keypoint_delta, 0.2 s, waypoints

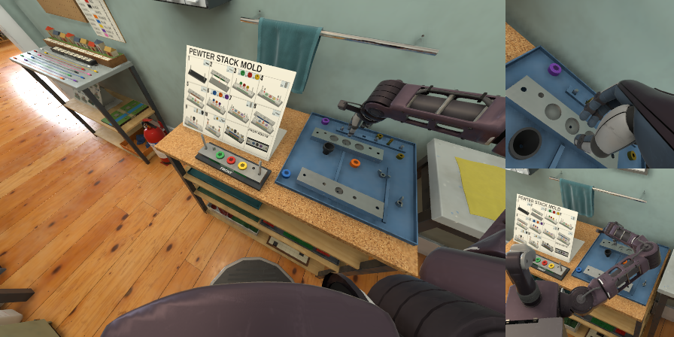R 333 396 432, 0 100 1, 51 0 86, 17, tips 12 24 104, 20 54 105, 5 54 105, -8 34 56, -18 33 49. Base. Camera 510, 0 82 57, 100 0 0

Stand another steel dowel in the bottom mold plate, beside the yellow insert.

R595534523500499505499499495t500500500i500500500m501500500r500500499l500500500 B500500500
